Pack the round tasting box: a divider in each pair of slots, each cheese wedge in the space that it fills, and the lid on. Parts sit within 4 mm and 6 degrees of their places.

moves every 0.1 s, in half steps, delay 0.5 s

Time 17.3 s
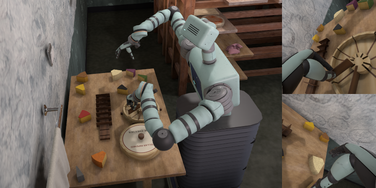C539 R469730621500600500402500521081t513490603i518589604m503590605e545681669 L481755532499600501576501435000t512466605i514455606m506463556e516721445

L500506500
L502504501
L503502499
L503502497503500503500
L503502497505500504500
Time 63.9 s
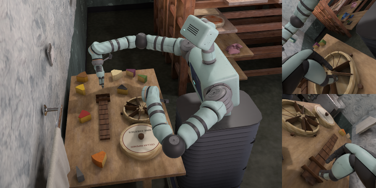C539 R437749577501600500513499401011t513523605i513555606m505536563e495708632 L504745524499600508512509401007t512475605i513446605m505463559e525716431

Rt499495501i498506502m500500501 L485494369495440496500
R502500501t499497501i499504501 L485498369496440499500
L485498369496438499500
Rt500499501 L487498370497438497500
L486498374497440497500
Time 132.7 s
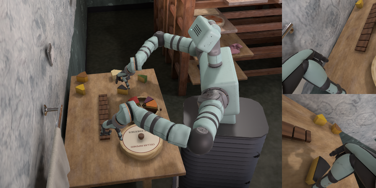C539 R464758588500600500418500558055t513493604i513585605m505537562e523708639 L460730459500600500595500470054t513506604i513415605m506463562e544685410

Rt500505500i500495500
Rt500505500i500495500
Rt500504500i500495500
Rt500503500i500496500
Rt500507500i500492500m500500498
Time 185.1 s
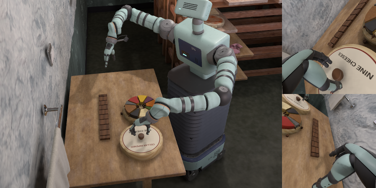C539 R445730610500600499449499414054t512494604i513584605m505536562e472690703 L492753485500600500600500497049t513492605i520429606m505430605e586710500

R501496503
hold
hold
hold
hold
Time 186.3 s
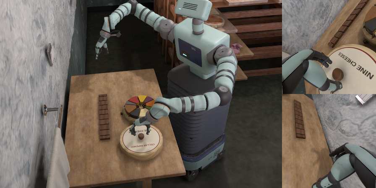C539 R432730629500600500432500427054t512494604i513584605m505536562e481686713 L492753485500600500600500497049t513492605i520429606m505430605e586710500

L504518501t500496500i500505500m500505500
L504508501t500496500i500505500m500505500
Lt500496500i500506500m500505500
L502498501t500496500i500506500m500505500
Lt500495500i500506500m500505500
Lt500495500i500506500m500505500
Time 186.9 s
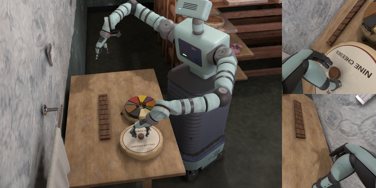C539 R432730629500600500432500426054t512494604i513584605m505536562e481686713 L492757485500600500600500497041t513488605i520434606m505434605e586712500

Lt500495500i500501500m500505500
Lt500499500i500502500m500501500
Lt500491498i499505499m500503499
Lt501484496i499509497m500506497
hold
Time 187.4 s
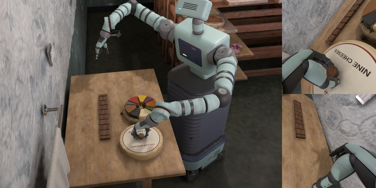C539 R432730629500600500432500426054t512494604i513584605m505536562e481686713 L492759485500600500600500497028t513482605i520442606m505442605e586713500

Lt501484495i499510497m500508497
Lt501483496
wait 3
L501482503e496488500
L503462503
L503440508
L503426520t502482495m499508497
L502442550t503480494i498511497m499509497
L501466578t503478493i498512497m499510496
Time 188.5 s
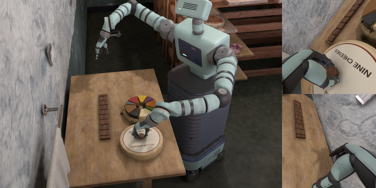C539 R432730629500600500432500426054t512494604i513584605m505536562e481686713 L492759485500600500600500497023t513480605i521444605m506445605e586713500

L500482597
L500492608
L501496612i497513496
L501498612
L501498612
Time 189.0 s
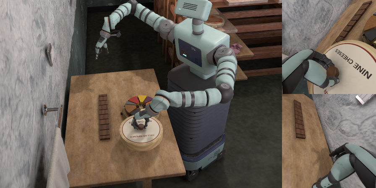C539 R432730629500600500432500426054t512494604i513584605m505536562e481686713 L492745490500600500600500497022t513480605i521444605m505445605e588705499

L500496610
L500496597
L501498578e467490513
L502506548
L503516520
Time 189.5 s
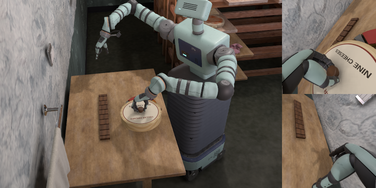C539 R432730629500600500432500426054t512494604i513584605m505536562e481686713 L492744520500600500600500497022t513479605i521444606m505445605e586701500

L504520506
L504520500
L503512499
hold
hold
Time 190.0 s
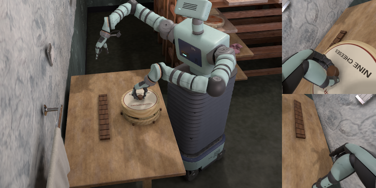C539 R432730629500600500432500426054t512494604i513584605m505536562e481686713 L491744543500600500600500497022t513479605i520444606m505445605e578699503

hold
L505498498
L508502497501500503500
L507504498503500503500
L504506500
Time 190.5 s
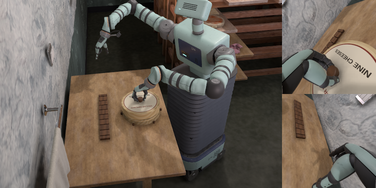C539 R432730629500600500432500426054t512494604i513584605m505536562e481686713 L491749544500600500600500497022t513479605i520444606m505445605e578702503

L504508500
L504508501
L502508501
L502508501
L503508499
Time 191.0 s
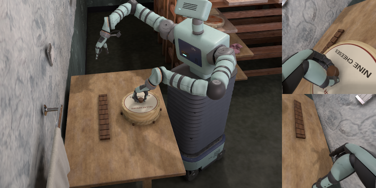C539 R432730629500600500432500426054t512494604i513584605m505536562e481686713 L492750543499600501600501497022t513479605i520444606m505445605e579703502

L504508500t502479493m500508497
L504504500
hold
hold
hold
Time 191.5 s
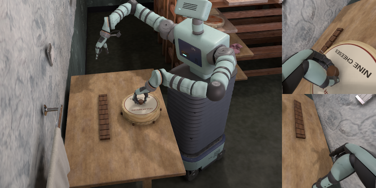C539 R432730629500600500432500426054t512494604i513584605m505536562e481686713 L492753543499600501600501497022t513479605i520444606m505445605e579705502

L503502499t501489497i499507498m500504498
L503504499t500500501i500501500m500501500
Lt500501500i500499500m500499500
Lt500501500i500498500m500498500
Lt500501499i500497500m500497500
L502494501t500502499i500497500m500497500
L504480501t500507500i500491500m500492501
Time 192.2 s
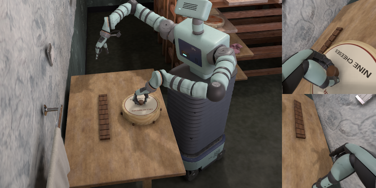C539 R432730629500600500432500426054t512494604i513584605m505536562e480686713 L492754543499600502600501497023t513480604i521444606m505445605e579706502

L506460500t500514499i499487499m500487500
L522438500t500514500i499485499m500484500
L537422500t500509500m501488500
L555422498
L563434499
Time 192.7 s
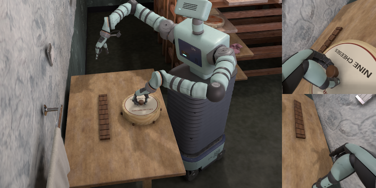C539 R432730629500600500432500426054t512494604i513584605m505536562e481686713 L492755543499600502600501497029t513483604i521440606m505442605e579706502

L552458499
L535482499
L517494500
hold
hold
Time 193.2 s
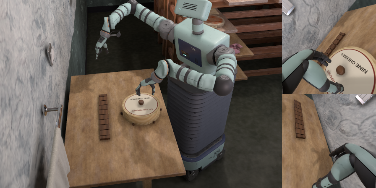C539 R432730629500600500432500426054t512494604i513584605m505536562e481686713 L501737543498600501600502497059t513497604i520425605m505425605e586696501

hold
hold
hold
hold
hold
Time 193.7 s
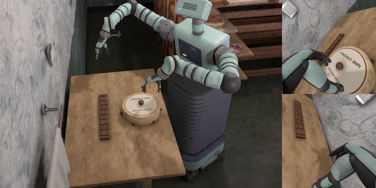C539 R432730629500600500432500426054t512494604i513584605m505536562e480686713 L507734543499600501600501497060t513497604i520424605m506425605e592692499

hold
hold
hold
hold
hold
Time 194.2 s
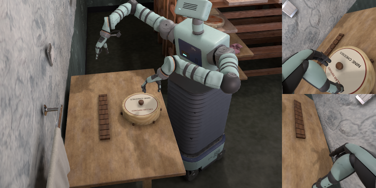C539 R432730629500600500432500426054t512494604i513584605m505536562e481686713 L507734543499600501600501497060t513497604i520424605m506425605e592692500

hold
hold
hold
hold
hold
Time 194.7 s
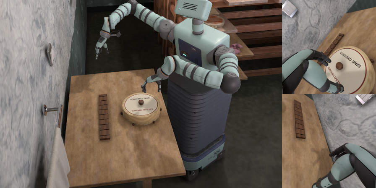C539 R432730629500600500432500426054t512494604i513584605m505536562e481686713 L507734543499600501600501497060t513497604i520424605m506425605e592692500

done
